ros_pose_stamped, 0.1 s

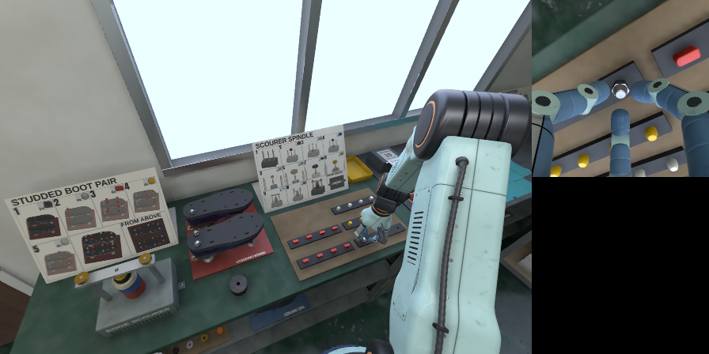R 341 -316 56, 0 1 -100, 87 49 1, 22, tips 0 -20 146, 17 10 146, -16 9 147. Base. Camera 48 181 767, 69 -26 -68, -35 -94 0
pose: {position: {x: 0.3409, y: -0.3161, z: 0.0559}, orientation: {x: -0.506, y: -0.862, z: -0.004, w: 0.003}}
gripper: {position: 0.0225}
thumb: {thumb_x: 0.0000, thumb_y: -0.0196, thumb_z: 0.1464}
index: {index_x: 0.0167, index_y: 0.0095, index_z: 0.1462}
middle: {middle_x: -0.0163, middle_y: 0.0094, middle_z: 0.1468}
base: {forward: 0.0000, left: 0.0000, turn_left: 0.000}

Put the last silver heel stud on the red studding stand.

pose: {position: {x: 0.3409, y: -0.3161, z: 0.0559}, orientation: {x: -0.507, y: -0.862, z: -0.002, w: 0.001}}
thumb: {thumb_x: 0.0000, thumb_y: -0.0197, thumb_z: 0.1464}
index: {index_x: 0.0170, index_y: 0.0098, index_z: 0.1464}
middle: {middle_x: -0.0169, middle_y: 0.0097, middle_z: 0.1460}
base: {forward: -0.0001, left: 0.0000, turn_left: 0.000}
